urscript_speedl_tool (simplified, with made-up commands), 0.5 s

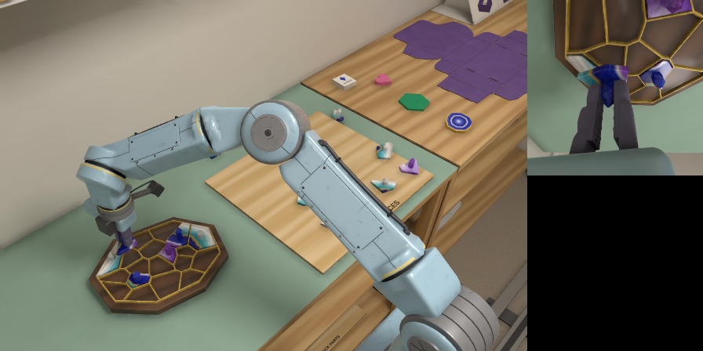R -288 793 660, 0 100 0, 84 0 -54, 12. Base. Camera 884, 0 68 73, 100 0 0

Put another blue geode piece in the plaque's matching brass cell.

speedl(in_tool([-0.002, 0.000, 0.070, 0.00, 0.00, 0.00]), a=5)
rq_move(230)
set_base([0.000, 0.000, 0.000])
